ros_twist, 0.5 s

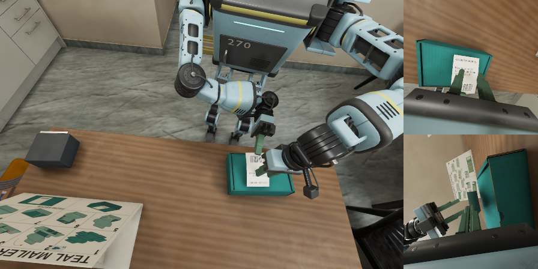R 511 107 919, 99 0 -11, -11 -3 -99, 0. L 594 128 955, 7 -23 -97, 25 -94 24, 30. Base. Camera 815 -38 1497, -48 -9 -87, -26 96 4

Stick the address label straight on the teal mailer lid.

right_twist: {linear: {x: -0.004, y: 0.003, z: -0.020}, angular: {x: 0.00, y: -0.02, z: -0.04}}
right_gripper: {position: 0.000}
left_twist: {linear: {x: 0.005, y: 0.005, z: -0.023}, angular: {x: 0.00, y: 0.00, z: -0.01}}
left_gripper: {position: 0.030}
cmd_vel: {linear: {x: 0.000, y: 0.000}, angular: {z: 0.000}}
